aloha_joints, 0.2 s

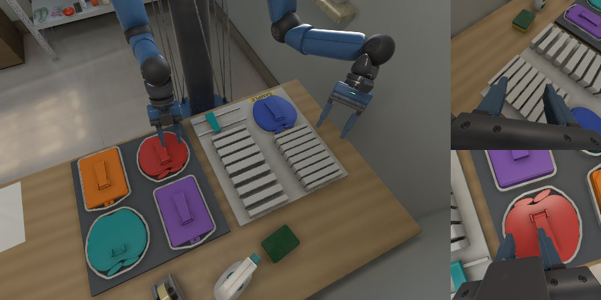R joints -7 -8 121 -7 -89 4, 461 -197 83, 41 -8 -91, 0 -100 9, 40. L joints 20 20 95 40 -95 120, 613 258 169, 45 -52 -73, -77 -64 -2, 60. Torso joints 696. Base. Camera 901 -142 741, -47 14 -87, 29 96 0
[0.348, 0.347, 1.659, 0.694, -1.658, 2.094, 0.63, -0.123, -0.143, 2.115, -0.129, -1.558, 0.078, 0.43, 0.696, 0.000, 0.000, 0.000]

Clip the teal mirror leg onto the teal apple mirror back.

[0.347, 0.347, 1.658, 0.694, -1.657, 2.094, 0.63, -0.315, -0.220, 2.156, -0.187, -1.486, 0.241, 0.43, 0.696, 0.000, 0.000, 0.000]
